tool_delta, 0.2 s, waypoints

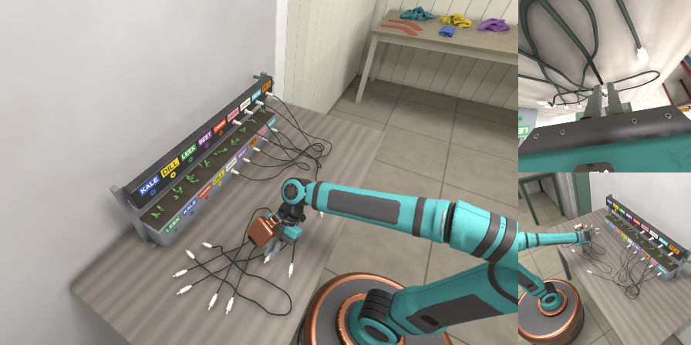R 20 784 392, -39 77 -50, 79 0 -62, 12. Camera 833, -1 72 69, 100 2 0

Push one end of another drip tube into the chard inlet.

R500447486523498527489
